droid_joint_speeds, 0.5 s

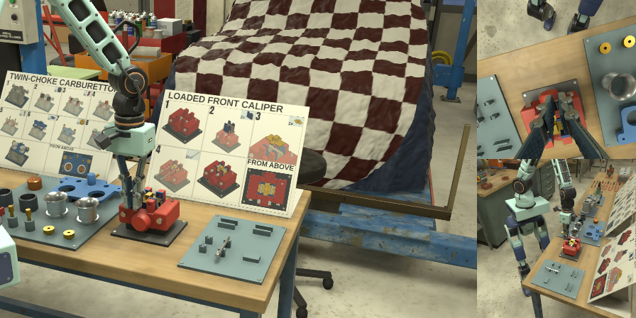R joints -37 25 -27 124 19 35 -38, 410 91 93, 0 0 -100, -56 83 0, 9. Torso joints 412. Base. Camera -87 -872 627, 60 71 -37, 78 -63 4

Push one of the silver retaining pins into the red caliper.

[0.00, 0.01, 0.00, -0.01, 0.00, 0.00, 0.00, 0.83, 0.000, 0.000, 0.000, 0.000]
